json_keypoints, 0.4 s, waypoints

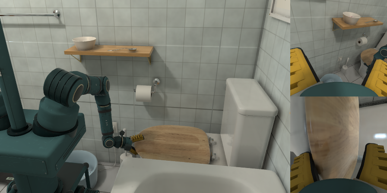R 480 -373 465, 38 -86 -34, 14 -31 94, 74. L 337 351 1085, 83 -52 -21, -53 -84 0, 87. Camera -685 -594 1327, 90 14 -42, 15 -99 -1
{"right": {"points": [434.6, -270.1, 505.2, 473.6, -358.9, 420.3, 486.4, -388.1, 508.8]}, "left": {"points": [237.5, 413.5, 1110.0, 308.0, 305.5, 1085.4, 365.2, 395.8, 1085.1]}}

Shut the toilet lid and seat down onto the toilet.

{"right": {"points": [412.2, -218.5, 529.4, 450.2, -305.4, 438.5, 464.9, -338.5, 539.4]}, "left": {"points": [237.1, 413.8, 1110.0, 307.6, 305.7, 1085.4, 364.9, 396.1, 1085.1]}}
